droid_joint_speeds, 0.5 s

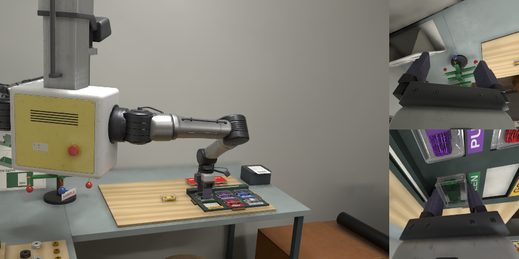R joints 87 59 -121 91 88 -56 -88, 497 -425 799, 0 0 -100, -87 -50 0, 51. L joints 87 43 -72 87 87 -105 44, 585 272 1085, 0 0 -100, 0 -100 0, 94. Torso joints 324. Base. Camera -1318 -595 1493, 97 12 -22, 14 -99 7

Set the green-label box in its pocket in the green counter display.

[0.00, 0.00, 0.00, 0.00, 0.00, 0.00, 0.00, 0.30, 0.00, 0.00, 0.00, 0.00, 0.00, 0.00, 0.00, 0.00, 0.000, 0.000, 0.000, 0.000]
